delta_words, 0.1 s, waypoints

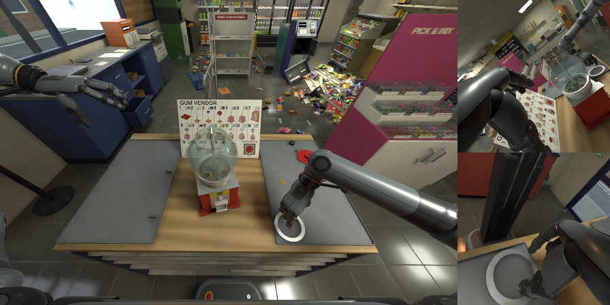R 227 546 211, 8 99 -7, -79 2 -61, 30, tips 17 14 124, 26 78 125, 6 44 75, -13 40 67. L -361 242 389, 40 91 8, -90 40 -19, 96, tips 17 18 119, 30 -110 122, 6 -112 122, -18 -112 118. Base. Head 0 46. Camera 625, 0 72 70, 100 0 0

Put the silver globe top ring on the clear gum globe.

R down 3 cw 1 close 1t500501500i500500500m500500499r500500500 Lt500501500i500498499m500500500r500500500 B501500500
